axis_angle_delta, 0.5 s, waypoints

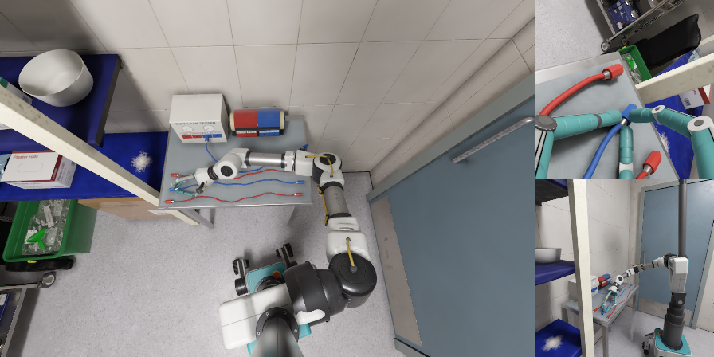R 557 269 14, 11 86 -50, 89 14 44, 10, tips 0 -10 199, 10 6 200, -9 7 200. Base. Camera 147 -22 945, 35 -10 -93, -28 -96 0

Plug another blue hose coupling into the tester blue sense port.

position: 0.0 -0.1 0.1; rotation: -0.88 0.46 -0.11 0.3; gripper: 0.0; thumb: 0.0 0.6 -0.2; index: -1.0 -0.5 -0.4; middle: 0.8 -0.7 -0.4
base: 0.0 0.0 0.0
